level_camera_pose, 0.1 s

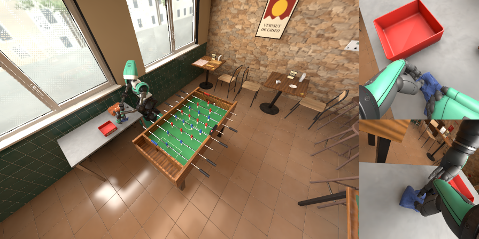R -988 1413 1341, 0 100 -2, 2 -2 -100, 0, tips 16 38 122, 16 61 124, 7 44 68, -10 40 61, -21 40 55. L -1026 1393 1264, 5 85 53, 64 -43 63, 0, tips 19 -44 122, 21 -60 126, 5 -55 125, -12 -50 122, -28 -52 109. Base. Camera 1436, -4 74 67, 100 6 0
R253853585500600498502498400000t500500500i500500500m500500500r500500500l500500500 L243848566505585553564457563000t500500500i500500500m500500500r500500500l500500500 B500500500

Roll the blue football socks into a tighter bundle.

R253853585500600498502498400002t499497501i499502501m500500499r500501498l500501498 Lt502468481i499526488m500511494
